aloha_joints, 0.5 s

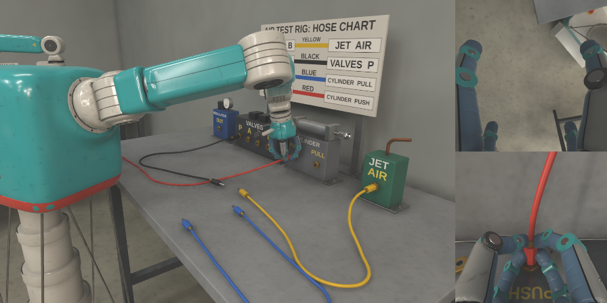R joints 85 97 -96 102 92 -62 8, 445 -532 54, 19 -10 -98, 95 25 16, 13, tips 0 -11 121, 11 0 121, 0 14 122, -16 0 122. L joints 105 90 -87 123 -69 86 -37, 368 329 171, 0 0 -100, 0 -100 0, 126, tips 0 73 123, 73 0 123, 0 -73 123, -73 0 123. Torso joints 383. Base. Camera -478 -793 385, 85 42 -31, 44 -90 -1
[1.824, 1.563, -1.518, 2.148, -1.203, 1.508, -0.640, 1.00, 0.000, 0.073, 0.123, 0.073, 0.000, 0.123, 0.000, -0.073, 0.123, -0.073, 0.000, 0.123, 1.482, 1.701, -1.682, 1.776, 1.612, -1.083, 0.139, 0.10, 0.000, -0.011, 0.121, 0.011, 0.000, 0.121, 0.000, 0.014, 0.122, -0.016, 0.000, 0.122, 0.383, 0.000, 0.000, 0.000]

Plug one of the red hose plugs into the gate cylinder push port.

[1.821, 1.551, -1.521, 2.140, -1.206, 1.505, -0.638, 1.00, 0.000, 0.073, 0.123, 0.073, 0.000, 0.123, 0.000, -0.073, 0.123, -0.073, 0.000, 0.123, 1.503, 1.662, -1.716, 1.705, 1.622, -1.062, 0.108, 0.00, 0.000, 0.019, 0.095, -0.028, 0.000, 0.078, 0.000, -0.029, 0.076, 0.027, 0.000, 0.078, 0.384, 0.000, 0.000, 0.000]
